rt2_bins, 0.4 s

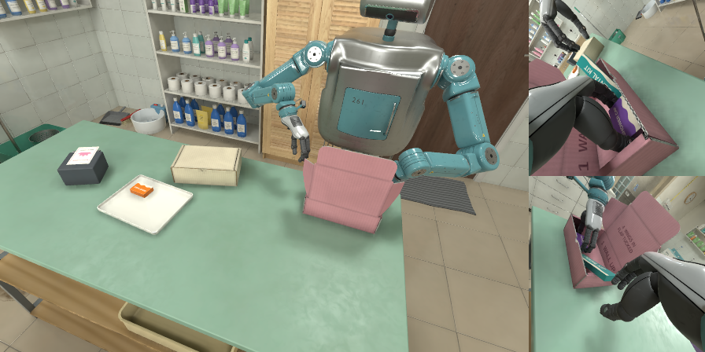R 410 -186 913, 10 10 -99, 70 70 14, 42, tips 15 18 124, 21 75 126, 4 76 125. L 442 47 814, 9 -6 -99, 1 100 -6, 70, tips 14 -3 124, 21 -87 125, 5 -88 125. Base. Camera 1211 -10 1465, -73 -28 -63, -38 93 3

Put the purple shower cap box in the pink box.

0 128 128 128 128 128 128 143 128 128 128 128 128 128 128 128 128 128 128 119 128 128 128 110 128 128 128 128 128 128 128 128 128 128 128 128
